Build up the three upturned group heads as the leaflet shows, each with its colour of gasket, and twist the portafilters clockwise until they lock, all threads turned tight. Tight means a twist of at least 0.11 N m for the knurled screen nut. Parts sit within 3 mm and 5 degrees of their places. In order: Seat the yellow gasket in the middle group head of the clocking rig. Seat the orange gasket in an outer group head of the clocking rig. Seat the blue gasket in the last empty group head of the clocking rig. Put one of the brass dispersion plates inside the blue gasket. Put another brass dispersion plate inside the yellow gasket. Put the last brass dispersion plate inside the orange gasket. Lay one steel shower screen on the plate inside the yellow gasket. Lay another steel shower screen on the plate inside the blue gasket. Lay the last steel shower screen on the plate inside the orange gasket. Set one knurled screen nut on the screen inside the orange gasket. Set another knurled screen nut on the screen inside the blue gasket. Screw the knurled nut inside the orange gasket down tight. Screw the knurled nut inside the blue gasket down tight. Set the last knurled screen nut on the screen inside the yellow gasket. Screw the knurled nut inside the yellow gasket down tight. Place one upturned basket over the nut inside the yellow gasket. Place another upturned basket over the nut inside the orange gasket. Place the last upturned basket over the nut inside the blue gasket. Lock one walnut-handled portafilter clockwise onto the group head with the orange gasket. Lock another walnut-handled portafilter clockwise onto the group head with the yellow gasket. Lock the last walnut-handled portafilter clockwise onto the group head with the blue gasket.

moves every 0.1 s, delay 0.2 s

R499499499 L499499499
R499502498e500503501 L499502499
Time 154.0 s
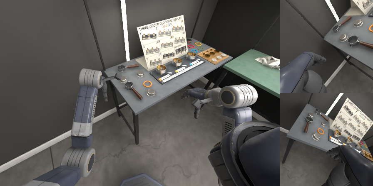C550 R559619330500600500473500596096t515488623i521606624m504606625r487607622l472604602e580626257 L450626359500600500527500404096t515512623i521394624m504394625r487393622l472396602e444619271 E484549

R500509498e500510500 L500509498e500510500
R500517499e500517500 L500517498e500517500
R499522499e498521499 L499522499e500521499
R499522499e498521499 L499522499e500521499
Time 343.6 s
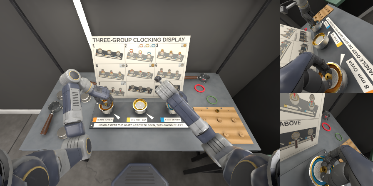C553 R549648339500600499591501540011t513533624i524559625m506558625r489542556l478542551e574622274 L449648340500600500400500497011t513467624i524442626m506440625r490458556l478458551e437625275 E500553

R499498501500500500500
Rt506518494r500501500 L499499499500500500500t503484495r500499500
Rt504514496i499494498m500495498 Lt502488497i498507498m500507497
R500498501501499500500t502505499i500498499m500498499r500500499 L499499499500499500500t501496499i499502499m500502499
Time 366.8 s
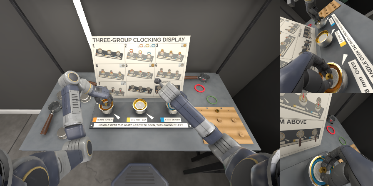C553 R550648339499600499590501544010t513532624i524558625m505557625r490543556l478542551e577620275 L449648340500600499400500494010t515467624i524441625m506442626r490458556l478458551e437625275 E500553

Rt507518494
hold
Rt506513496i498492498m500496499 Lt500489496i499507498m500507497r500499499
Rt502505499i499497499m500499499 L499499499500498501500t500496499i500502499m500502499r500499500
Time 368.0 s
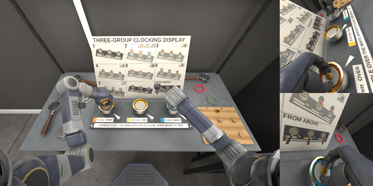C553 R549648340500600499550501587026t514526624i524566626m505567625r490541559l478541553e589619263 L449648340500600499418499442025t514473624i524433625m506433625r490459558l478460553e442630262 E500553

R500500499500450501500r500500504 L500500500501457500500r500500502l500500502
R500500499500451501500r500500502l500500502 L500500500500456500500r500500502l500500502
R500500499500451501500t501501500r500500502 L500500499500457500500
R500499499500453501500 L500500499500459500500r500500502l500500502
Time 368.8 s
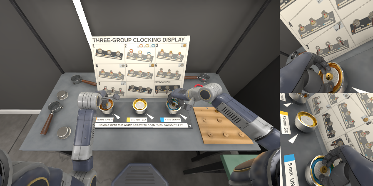C553 R549648340501600500420501560026t515526624i524568626m506567625r490541566l478540559e614594262 L449648340501600499531499405026t515474624i524432625m506432625r490460565l478461559e446633247 E500553

R499499499500452500500 L499500499500453500500
R499498499500457501500m500495500 L499500499500458501500i499505500m500504500
R499498500500469501500t500504500i499495500m500495500e488491528 L500499499500470501500t500496500i499506500m500504500
R499499500500482500500t500504500i499501500m500495500 L500499499500482500500t500501500i500505500m500504500
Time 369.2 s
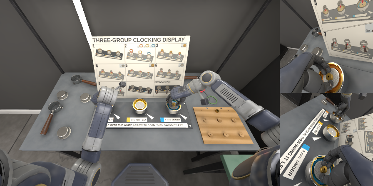C553 R549648340500600500400500496016t515531624i524562625m506563625r490541566l479539560e609591276 L449648340500600501582500443018t515470624i524437625m506436625r490460566l478461560e449631257 E500553

R499499498500491499500t500504500m500495500 L499499499499490499500i500506500m500504500
Rt500501500i500498500m500499500 Li500501499m500505500
R500500499500501500500t500507498i500495499m500498498r500500499l500500499 L499500499500501500500m500505500
R500500499500510500500t501511497i499493499m500496498r500500497l500500497 L500500498500511500500t501498500i500501500m500499500
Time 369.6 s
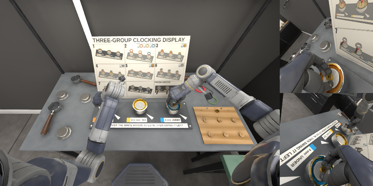C553 R549648340500600500402501478014t515532625i524562625m506559626r490541566l479539560e607589281 L449648340501600500591500459015t514471625i524441626m506440625r490460566l478461560e451630261 E500553

R500500499500524500500t500509497i499495498m500496498l501500497 L500500498500524500500t501492498i499506499m500501499l501500499
R500500498500536500500t501510496i499494498m500496498r500500497e514507471 L500500498500534500500t501487496i499508498m500504497r500500497l501500497
R500500499500544499500t501512496m500495498r500500497l501501497 L499500499500541500500t501489497
R499500499501546499500t502512496i499494498 L499500499500543500500t501490497i498509497m500505498r500500497
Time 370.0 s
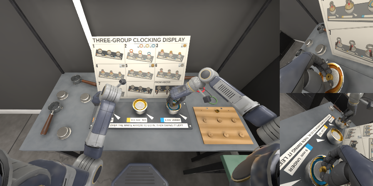C553 R549648340500600500401501511011t515533624i524560625m506559625r490540563l479539557e611591273 L449648340500600500574500432012t515468624i524441626m506441625r490460565l479461559e448632254 E500553

R499500499501545500500t503514496i498493498m499493497r500500497e502517468 L499499499501541500500t500488497i498510497r500500497l500500498
R499500499500544500500t503516495i498492498m499493497r500500497l500500498e494523474 L499499499501540500500t500486496i498511496m499506498l501500498
R499500499500543500500l500500498 L499500499500539500500t500485495r500500497l501499498
R499500499500543500500i498492497r500501497l500500498 L499500499500539499500i497511496r500500497l500499498
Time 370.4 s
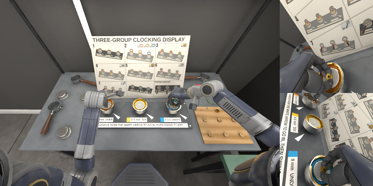C553 R549648340501600499430501572011t515534624i524560625m506559625r490540560l479540554e612598259 L449648340500600500520500402011t516467624i525441626m506442625r490460561l479461556e446633246 E500553

R499500500500546500500l500501498 L499499499500542499500m500506497l500500498
R499499500500549499500 L499499499500544500500r500499497l500500498
R499499500500550499500r499501498 L499499499500545500500
R500499500500551499500 L499499499500545499500t499487496i498512496l500499498
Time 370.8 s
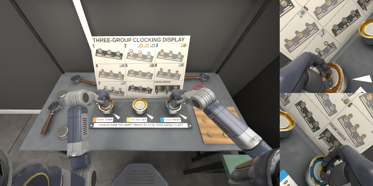C553 R549648340500600499492501600011t514533624i523559625m506558625r490541557l479541552e602612256 L449648340500600499458499409010t516467624i524441626m505442625r491460558l479460553e445632252 E500553

R500499500500551499500i499493498r499501499l500501499e462518529 L499499499500545499500
R500500500500550499500t505518494r500501499 L499499499500545500500r499499499
R500500500500550499500e467502538 L499499499500545500500
R500499499500548499500t508517494 L499499498500543500500
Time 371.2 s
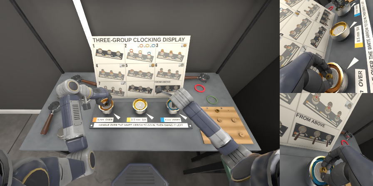C553 R549647340499600500563501577010t512533624i523558625m506558625r490542556l478541551e585621266 L449648340500600500410500456010t516467624i525442626m505442625r490459557l479459551e441629266 E500553

R500499499499531499500 L499499498500528500500
R500499499499512499500
Rt510517495m500492497 Lt497487495r500499499l500499500
hold
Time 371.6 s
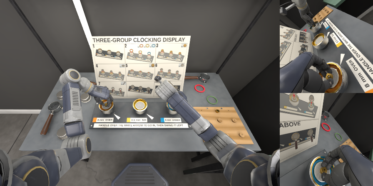C553 R549647340499600500591501540010t511534624i524558625m506560625r490543556l478542551e576620275 L449648340500600500400500497009t517466624i525441626m505442624r490458556l478459551e437625275 E500553

Rt508513496i499495498m500493497 Lt497490497i497510497m500505498
R500502499499499500500t502504499i500498499m500498499 Lt499496499i499504499m500502499
R500504499499497500500t496495501i501504501m500502500 L500500498499498501500t500501500i500499500m500499500r500501500l500501500
R499504499499492500500t496493501i501505501m500504500 L499500499499492501500t501502500i500498500m500498500
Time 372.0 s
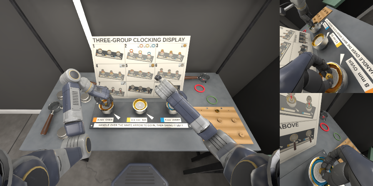C553 R549647340500600500591500540003t515538623i523555624m506558625r490543556l478542551e576620276 L449648340500600500400500497010t517467624i524441626m505442625r490457556l478458551e437625275 E500553

R499504499499485500500t497492501i500506501m500505501 L499500499500485500500t500503500i500497500m500497500
R500504498499471500500t498490501i500506500m500506500e519501481 L500500498500471500500t500504500i500497499m500496499
R500504496498458499500t500487502i500507501m500506501r500498503l500499501e528500471 L501500498500458501500t499505501i500492499m501493500r500501502l501500501
R500504496498451499500t501486502m500504500r500498506l500498505e531497465 L501500499500452501500i499492498m501493500r500501506l501502505
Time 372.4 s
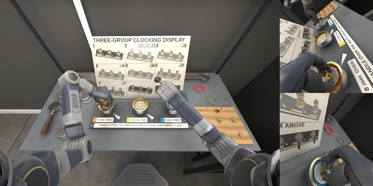C553 R550647341499600501579500562011t513536622i524562625m506563625r490543556l478542551e581620270 L449648340500600499404500472017t517470624i525438626m505438625r490458556l478459551e440627270 E500553

R500504496499450500500t500485502r500499505l500499504e533492466 L501499499500451500500t499502500i499494499m501496501r500501505l501501504
R500502498500450500500t501490502i500501500m500501500r500500503l501499506e536484473 L500499499500452500500t499501500i499500500l500501503
R500501498499449500500t501500501r500500502 L500500500500452500500r500500505l500500502
R500501498499449500500t501505500r500500502l501499504 L500500500501452500500
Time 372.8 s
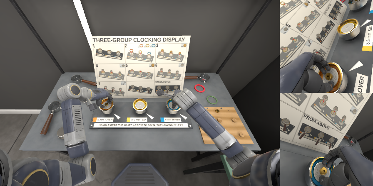C553 R549647341500600500517500599031t514521624i524567626m506567625r490541561l478540555e595617258 L449648340500600499448499415027t516473624i524430625m506432625r490460561l478460555e445632254 E500553

R500501498500450500500r500500502l500500502 L500500499501452501500i500501500
R501500498500452500500r500500502 L500499499500453501500r500500502l500500502
R501499499500454500500r500500502l500500501 L500499500500455500500
R500499500500454501500r500500502 L500500500500455500500
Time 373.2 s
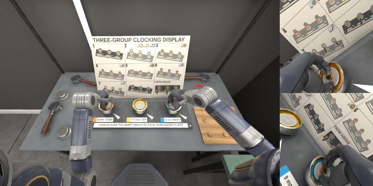C553 R549648340502600499446501584026t515526624i524567626m506567625r490541564l479539559e610602257 L449648340500600499518499402027t516474624i524432625m506432625r490460565l478461557e446633246 E500553

R500499500500454501500 L500501500500455500500l501500501
R500498500500453501500t500505500i500495500m500495500 L500500500500454500500t499495500i500505500m500505500l501500501
R499498500500451501500 L500500499499452500500
R498498499500457501500t500505500i500494500m500495500e487488538 L500499499499458500500t500495500i500505500m500505500
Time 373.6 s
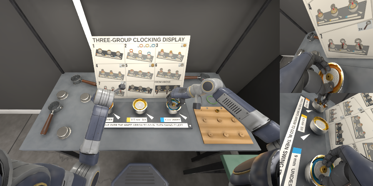C553 R550648340501600500404501529025t515527624i524566626m506566625r490541565l479539560e612594268 L449648340501600501576500435025t515473624i524433625m506433625r490460566l479461559e448632255 E500553

R499499499500470500500t499504500i500494500m500495500 L500499499499470501500t500495500i500505500m500505500
R499499499500482500500t499504500i500494500m500495500 L499499498499482500500t501500500i500505500m500505500
R499499499500491500500t500504500i500499500m500495500 L499500498500490500500i500505500m500505500
Rt500506498i499496498m500498498 Li500505500m500501500
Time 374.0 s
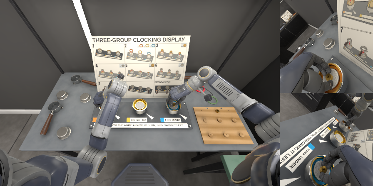C553 R549648340500600501402500481014t515532625i524560626m506560626r490541565l479539560e607590280 L449648340500600501598500478015t514470625i524440626m506439626r490460566l479461559e453629265 E500553

R500499499500501500500t501516494i498491496m500494496r500500498l500500498 L499500499500502500500t501487497i499504499m500504498r500500499
R500499499500511500500t501521492i498488496m499492495r500500497l501500497 L500500499499511499500t502476492i498508496m499509495r500500497l500500498
R499499499500524500500t501519493 L500500499499523499500t503472489i498510495m499511494
R499499498500535499500r500500497l501501497e513506472 L499500499500535500500t502474490i498511495r500500497l501500497
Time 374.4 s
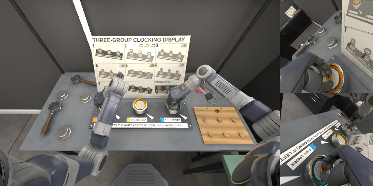C553 R549648340500600500401500485010t515534624i524560625m506559624r490541564l479539558e608591278 L449648340500600500597500475012t515469625i524441626m506441625r490460565l479461559e453629265 E500553

R499499499500544499500t503518494i497489496m500492497r500500497 L499499499501544500500i497513495r500500497
R499499499500548500500t506518494l500500498 L498499499501546500500t501475490i497513495m500511495r500500497l501499498
R499499500500547500500t508519493i497490496m500490496r500500497l500500498e499520467 L498499500501545500500t499474489i497515494r500500497l500500498
R500499501500540500500t510523491i497489495m500487494l500500498 L499499500500538500500i497516494r500500497l500500498
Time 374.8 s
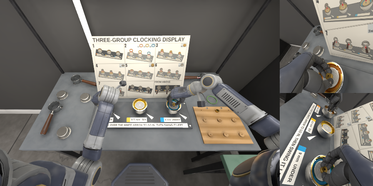C553 R549648340501600499411501546009t510535623i525557625m506560625r490541560l479540555e613594265 L449648340501600500564499424008t520466624i524440625m505444624r490460562l479460556e447632252 E500553

R500499501501522500500t512526489i496488495m500486493r500501497l500501498 L500499501501521500500t493474489m501507496l500500498
R500500500501507500500i496486494l500501498 Lt491475489i496517493r500499497l500499498
Rt512524490i496485494m499491495l500501498 L501498500
Rt506520491i498487495m499491495r499501499 Lt488474489m500504497l500499498
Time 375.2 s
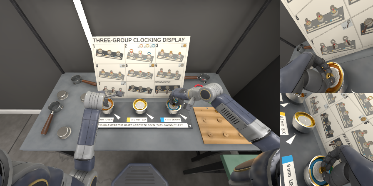C553 R550647341501600501434500575001t512541622i523557625m507555623r490541557l479541553e611600258 L449648340500600500534500406007t524465624i524440625m506447623r490460559l479460553e446633247 E500553

R498503497498499500500t506519492m499493497
R499503497498498500500t505510496i499497498m500500499r500500502l500500501 L501498500500501500500t487474488r499499499l500499499
R498503496499495500500t503495501i500507501m500509502r500499507l501498505 Lt486474488
R498503496499490499500t503487502i501512501m500515503r500499505l500499504
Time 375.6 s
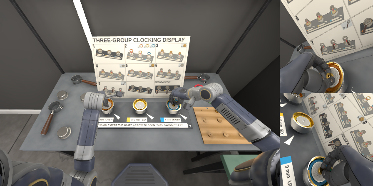C553 R550647341500600501434500575000t512540622i523554624m506552622r490542557l478541552e611600258 L449648340500600500534500406007t523465624i523439626m505447624r490459557l478459551e446633246 E500553

R498503497499483499500t503484503i501513502m500514503l501499506 Lt485475488r500498499
R499504497498473499500t504483503i501511502m500507502r500500502
R501504497498467499500t504483503i500503501l501499503
R500503499500468501500r500500502
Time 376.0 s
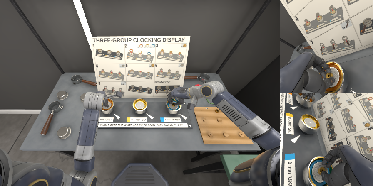C553 R549647341501600500417501556022t514531623i524568625m506567625r490541562l479539558e612597263 L449648340500600500534500406007t522465624i523439626m505446624r490457556l478458551e446633246 E500553

R499500499500473501500t499500500r500500502l500500501
R499499499500481500500t499505500
R499499499500489500500
Rt499503500r500499501e500496506
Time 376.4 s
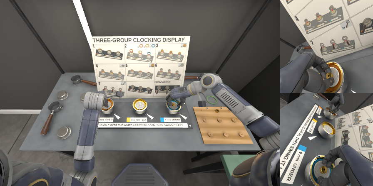C553 R549648340501600500402501519030t516523625i524568626m506567626r490541565l479539560e610595270 L449648340500600500534500406008t521465624i523439626m505446624r490457556l478458551e446633246 E500553

R500499499500499500500
hold
hold
Rt500506500i500493500m500494500 Lm501505498
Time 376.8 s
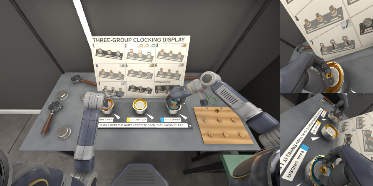C553 R549648340500600500401500515027t515526625i524568626m506567626r490540566l479539560e610594271 L449648340500600500534500406008t521465624i523439626m505446624r490457556l478458551e446633246 E500553

R499500499
R499501499t500506499i500493499m500494499
Rt500506499i500493499m500494499 L500499501
Rt500501500i500494500m500494500
Ri499499500m501500500
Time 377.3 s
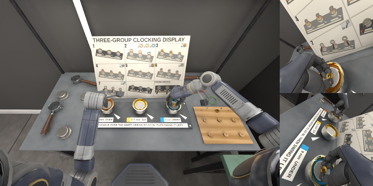C553 R549648340500600500401500515015t515531625i524561626m506561625r490540566l479539560e610594271 L449648340500600500534500406009t517466624i524440625m505444625r490457556l478458551e446633246 E500553

Rt501511497i498496498m500497498r500501499l500500499 Lt493474489
Rt502522492i498492496m500493495r500500497l500500497 L501500498t512488496i498514495m499509495
Rt503527489i498488495m499490495l501500497 Lm499511494
Rr500500497 Lt512491497m499512494
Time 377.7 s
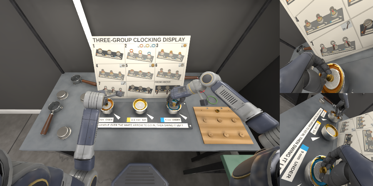C553 R549648340501600500401501515012t515532625i524559626m506559625r490540565l479539559e610594271 L449648341500600501533501406000t505449617i523445624m506444625r490457556l478458551e447633246 E500553

Ri497487495m499490495r500500497l501501498 Lt511490496i497512495m500513493
Rl501500498 Lm499514493
Rm500490496r500500497l500500498 Li497513495
R499499499500502500500t502524491r500500497l500500498
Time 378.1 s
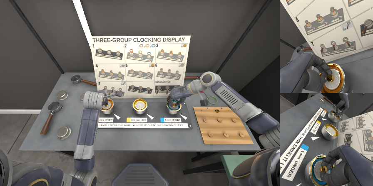C553 R549648340501600500401500515010t516534624i524559625m506558624r490540562l479540556e610594270 L448648341500600501533501406000t507448617i524445625m508443626r490457556l478458551e446633246 E500553

R499499499500506500500 Lt510490496m498515492
R499499499500514500500r500501497l500501498
R500499499500521500500
R500499499500525499500e505503484
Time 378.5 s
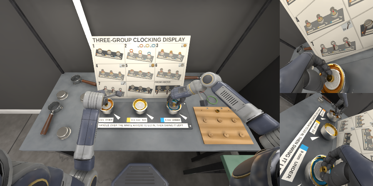C553 R549648340500600500402500521010t515533624i524559625m506558625r490540559l479540554e611595268 L448648341500600501533501406000t507448617i524445625m506443626r490457556l478458551e446633246 E500553

R500500499500526499500t505525490r500501499l500501499 Lm500516492
R501499500500523500500
R501499500501518500500 Lt510490496i496513495
R501499500501509500500t510524491i498489496r499501499l500501499 Li496514495
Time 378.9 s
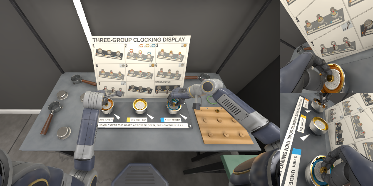C553 R549648340501600499417501555010t510534624i523558625m507559625r490541557l478541552e612597261 L449648341500600501533501406000t508447617i524445625m507443626r490457556l478458551e447633247 E500553

R500499499500503500500t510517494i499492497m499492496 Lt509489496
Rt511519493i499491497r499501499 Li497515494
Rt510522492i498489496m499491496r500501500 Lm496517491
Rt510525490i497487495 Lt510489495i497515493
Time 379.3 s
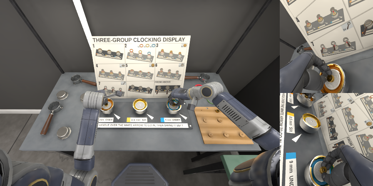C553 R549648340501600500424501565009t511534624i524558625m507557625r490542556l478542551e612598259 L449647341500600501533501406000t508447618i523445626m509442626r490457556l478458551e446633246 E500553

Rt509526490i496486495 Lm499518491
R498499497500504500500t510527489i496485494m499492496e501498500 Li497514494
R498499497500510500500 Lt510488494
R499499498500515500500t511527488
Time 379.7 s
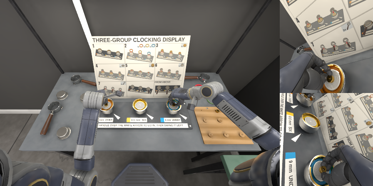C553 R550648340501600500425501566008t512534624i524559625m506555624r490543556l478542551e612598259 L448647341500600501534501406000t509447618i524447625m507442627r490457556l478458551e446633246 E500553

R499499498500520500500m500493497 Li495514494
R498499498500520500500
R498499498500517500500t514526489i496484494
R498499499500511500500 Lm495519491
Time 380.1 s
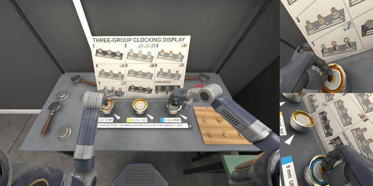C553 R550648340500600499443501582006t509536623i525558625m505555624r490543556l478542551e611601256 L448647341500600501534501406000t510446618i525446626m510442627r490457556l478458551e446633246 E500553

Rt517526489m500493496
hold
R499499498 Lm500519490
Rt519527488
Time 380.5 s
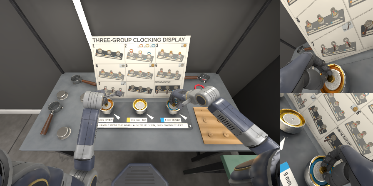C553 R549648340500600499453501588006t508536623i525558625m505555624r490543556l478542551e609603255 L448647341500600501534501406000t509446618i524446625m505442628r490457556l478458551e446633246 E500553

R499499498500505500500
R499499498500510500500
R498499498500513499500
R498499498500513499500
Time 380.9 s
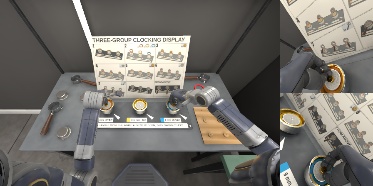C553 R550648340500600499457500590006t508536623i525558625m505555624r490543556l478542551e608605254 L448647341500600501534501406000t509446618i524446625m500443627r490457556l478458551e446633246 E500553

R499499498500509500500t521527488i496484493
Ri496482492m500494498
Rm500501501
Rt518524489i495482492m500498499
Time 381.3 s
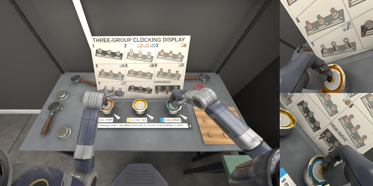C553 R550648340500600500471500596002t510537623i525559626m505549621r490543556l478542551e606608253 L448647341500600501534501406000t509446618i524446625m500443627r490457556l478458551e446633246 E500553

Rt513522490
Rt508510497i497492497m500499499 Lt508494497i497511495m505515491r500500501l500500501
R494499497t501500500i501500500m500501501 Lt507509503i499499498m506505495r500503503
Rt501498500i501502500m500503501 Lt505523506i500489500m505493498r500504506l501503505
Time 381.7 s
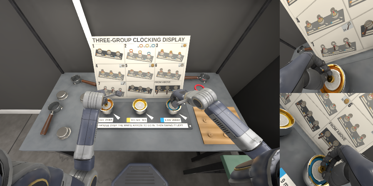C553 R550648340500600500471500596002t510537623i525559626m505549621r490543556l478542551e606608253 L448647341500600501534501406000t509446618i524446625m500443627r490457556l478458551e446633246 E500553

Rt502498500i501503500m500504501 Lt505527506i501486500m503490498r500502506l501502505
Rt503497500i501504500m500505501 Lt505533508i501487501m501492499l500501503
Rt504492501i500508500m500514503r500498502l500499501 Lt506536508i500494500m501495500r500500502l500500502
Rt505492501i498506500m501518504r500499504l501498505 Lt505531505i500499500r500500502l500500502
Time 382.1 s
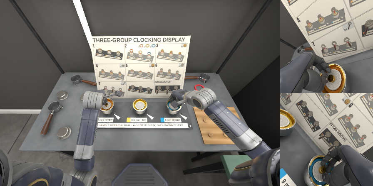C553 R550648340501600500471501596009t510532623i527562626m505551621r490543556l478542551e606608254 L449647341500600502533501406010t514458620i524433625m505434625r490460562l479460556e446633247 E500553

Rt504495501m501519504l501497505 Lt503513501r500500502
Rt502499500m501511502r500499506l500499504 Lt499496500i500501500r500500502l500500502
Ri499500500m501501501l500500503 Lt498493500r500500502
Rm500498501r500499505l500500503 L500499498t498492500
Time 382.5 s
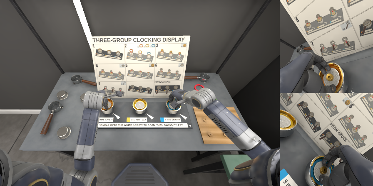C553 R549648340500600499471501596028t515526624i525568626m506570625r490541561l478540556e606608255 L449648340500600500533500406035t517483625i524432625m506433625r490460565l478460558e447633247 E500553

R501498499t500498500i499501500m500499500r500500502 L500497498t499498499i500497500m500497500l501500501
R500493499r500500502e504495504 L500493499t499509499i500489500m500488500
R499486499l501500501 L499487500t499518500i500481500m500481500
R509483498500504500500i500501500 L489482503t500520500i500479500m500479500
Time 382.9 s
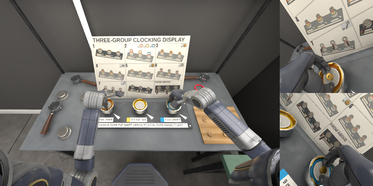C553 R549647340500600499471501596029t515525624i524568626m506569625r490540565l478540559e606607255 L449647340500600500534500406034t515478624i524429625m506429625r490460566l479460559e446633247 E500553

R523482498500509500500 L476481507
R537486497500512500500 L463485510
R547491497500515500500 L453490514
R551495496500516500500e506496477 L449494516t500501500
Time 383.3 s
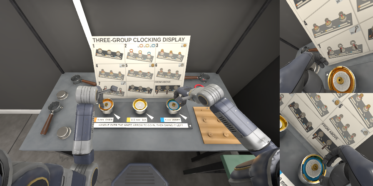C553 R559640340500600499482501598030t515524624i524569626m506569625r490540566l479540559e609605252 L439639343500600500533500406074t515497624i524408625m506408625r490460566l479460559e446632254 E500553

R553497496500517499500e506495479 L448496516
R553498496500517499500e503496481 L447498516
R553499496500516500500e501498484 L447499516
R553501496500516500500e501498487 L448499516
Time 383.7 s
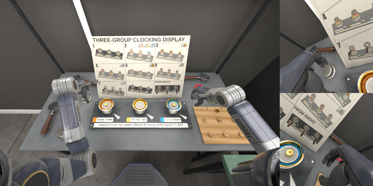C553 R582638338500600500508500600030t515524624i524569626m506569625r490540566l479540559e610604241 L417638351501600500533499406075t515498624i524408625m506408625r490460566l479460559e443629265 E500553

R553504496500517499500e500499490 L448500516
R550507497500516499500e499500493 L447500516
R546511497500515500500e498501495 L448500516
R537515497500513500500 L450501515
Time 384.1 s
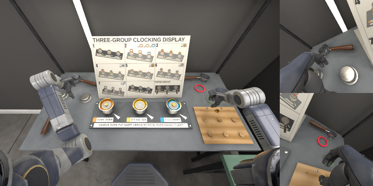C553 R606640337500600499532501595030t515524624i524569626m506569625r490540566l479540559e610603236 L394638359501600500533499406075t515498624i524408625m506408625r490460566l479460559e435624276 E500553

R527518497500511499500 L453502514
R515517498500508499500 L459503512
R507514499500505500500 L466504510
R502508499500503500500 L476506507
